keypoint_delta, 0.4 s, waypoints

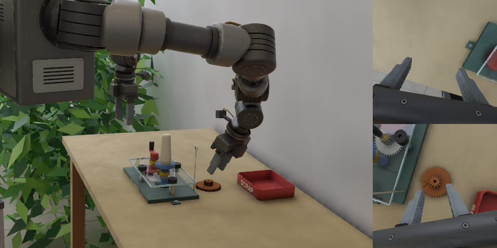R 115 557 1587, -35 89 29, 65 0 76, 40. L -178 485 1826, 0 100 0, 48 0 -88, 80. Base. Camera 627, 1 26 97, 100 -5 0

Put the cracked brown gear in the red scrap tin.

R483545515499499500499499500 L500500500 B500500500
